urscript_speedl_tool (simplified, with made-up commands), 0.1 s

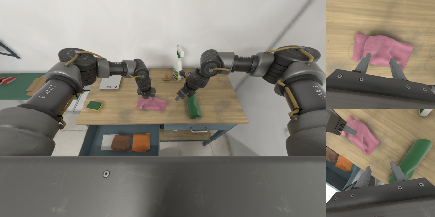R 108 543 418, -25 94 24, 70 0 71, 55. L -103 639 472, 3 99 16, 99 -1 -16, 54. Base. Head 0 59. Camera 1573, 0 86 52, 100 0 0

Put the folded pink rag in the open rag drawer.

right: speedl(in_tool([0.000, 0.007, -0.013, 0.00, 0.00, 0.00]), a=5)
right: rq_move(127)
left: speedl(in_tool([-0.007, 0.017, 0.059, 0.04, 0.01, -0.03]), a=5)
left: rq_move(129)
set_base([0.000, 0.000, 0.00])
set_head([0.00, 0.00])
